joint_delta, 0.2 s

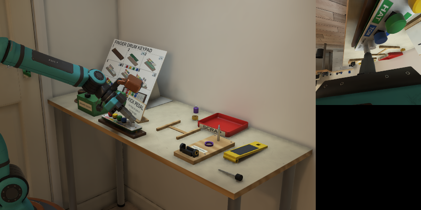R joints 21 -17 133 -53 38 79, 496 -281 66, 34 -65 -68, 89 46 1, 0. Base. Camera -677 -1452 737, 71 62 -35, 66 -75 -1

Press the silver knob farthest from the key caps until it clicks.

R502508508485491519500 B500500500
